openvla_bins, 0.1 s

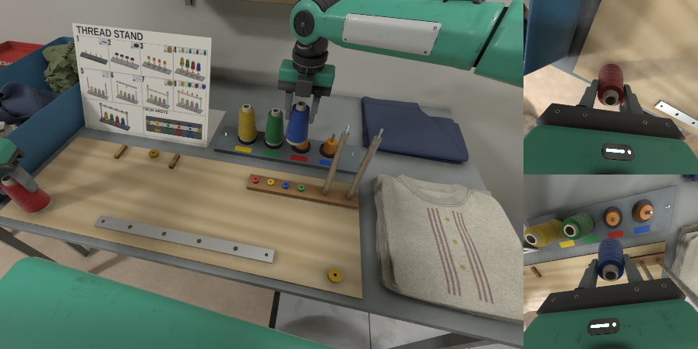R 92 -142 594, -2 65 76, 98 18 -13, 46. L -548 28 555, -2 64 77, 99 -10 10, 46. Base. Head 15 50. Camera 537, 1 -64 -77

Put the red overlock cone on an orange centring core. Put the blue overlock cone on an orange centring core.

145 122 130 128 128 128 84 128 128 128 128 128 128 84 128 128 128 128 128
